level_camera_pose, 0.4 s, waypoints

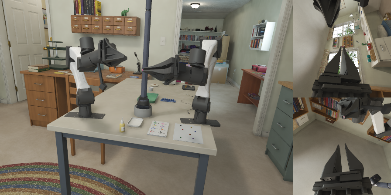R -86 66 731, 87 -35 -35, 48 43 76, 16. L 3 102 685, -96 -18 -22, -5 87 -49, 6. Camera 391, 1 29 96, 100 -5 0
R478516433587465465548543576016 L501526421404482478495587451006

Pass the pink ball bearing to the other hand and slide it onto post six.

R489512437588458478541544580016 L504517429405469490475588461004
